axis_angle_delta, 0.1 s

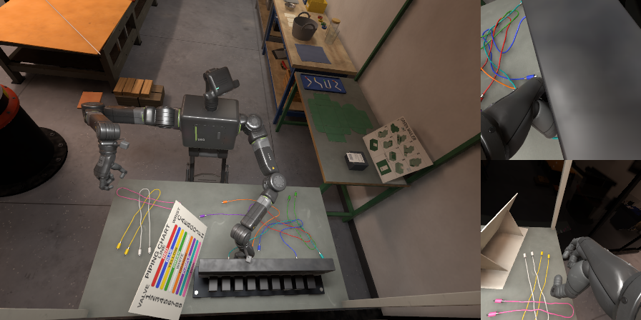R 367 -367 1170, 17 31 -94, 87 -50 -1, 25, tips 16 19 106, 16 74 108, 6 44 74, -10 40 66, -21 39 60. L 624 184 895, 35 -38 -86, 9 -90 44, 1, tips 16 -35 105, 18 -57 108, 6 -45 63, -10 -42 56, -22 -42 51. Base. Camera 821 5 2057, -56 14 -81, 3 99 15

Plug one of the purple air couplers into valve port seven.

right position: 0.1 0.0 0.0; rotation: -0.52 0.85 0.05 0.1; gripper: 2.5; thumb: 0.1 0.0 0.0; index: 0.0 0.0 0.0; middle: 0.0 0.0 0.0; ring: 0.0 0.0 0.0; little: 0.0 0.0 -0.1
left position: 0.5 0.0 0.2; rotation: -0.03 -0.11 -0.99 1.0; gripper: 0.0; thumb: 0.3 -1.4 -0.8; index: 0.3 1.4 -0.9; middle: 0.0 0.0 0.0; ring: 0.0 0.0 0.0; little: 0.1 0.1 0.1
base: 0.0 0.0 0.0
